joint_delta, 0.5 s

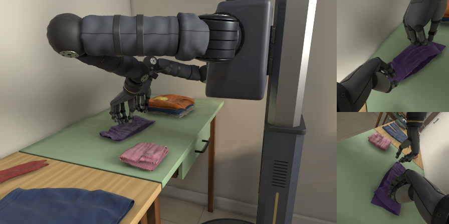R joints 40 38 -45 106 79 -78 -39, 458 -102 873, -1 0 -100, 5 100 0, 2, tips 15 40 124, 21 56 125, 4 56 125, -12 58 122, -28 60 110. L joints 96 32 -118 126 41 -67 98, 445 65 879, -4 1 -100, -98 22 4, 9, tips 15 -35 125, 21 -59 126, 4 -60 125, -13 -60 122, -28 -62 109. Torso joints 684. Base. Camera -70 824 1201, 39 -87 -31, -92 -39 -4

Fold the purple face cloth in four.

R481486486476478525480504t500497501i500501500m500501500r500500500l500500500 L447398513441494471544501t500501500i500500500m500500500r500500500l500500500 B500500500
